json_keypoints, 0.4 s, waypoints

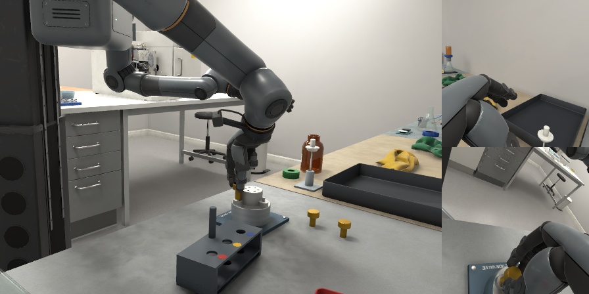R 413 -206 94, 1 0 -100, -17 98 0, 15, tips 17 32 123, 25 63 124, 6 63 124, -14 43 56. L 541 152 216, 43 -64 -64, -90 -29 -32, 96, tips 17 13 122, 29 -106 123, 6 -107 125, -18 -107 121. Base. Camera 341 -972 337, 4 98 -21, 100 -3 4
{"right": {"points": [412.0, -206.5, 214.1, 415.9, -223.7, 94.1, 409.8, -189.2, 94.1], "thumb": [17.4, 31.6, 122.6], "index": [25.0, 63.1, 124.0], "middle": [5.6, 63.4, 124.2], "ring": [-13.5, 42.6, 56.0]}, "left": {"points": [489.1, 228.7, 292.2, 488.8, 135.4, 197.0, 593.3, 168.6, 234.7], "thumb": [16.8, 12.6, 122.0], "index": [29.1, -106.0, 123.5], "middle": [5.6, -106.9, 124.6], "ring": [-18.0, -107.0, 121.0]}, "base": [0.0, 0.0, 0.000]}

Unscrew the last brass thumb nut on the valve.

{"right": {"points": [414.5, -206.2, 214.0, 423.3, -210.9, 94.0, 405.6, -201.4, 94.0], "thumb": [20.6, 66.3, 105.7], "index": [24.0, 45.3, 117.0], "middle": [5.6, 44.4, 114.3], "ring": [-13.4, 42.6, 56.0]}, "left": {"points": [489.6, 228.7, 292.0, 489.1, 135.4, 196.8, 593.7, 168.6, 234.5]}, "base": [0.1, 0.0, -0.001]}
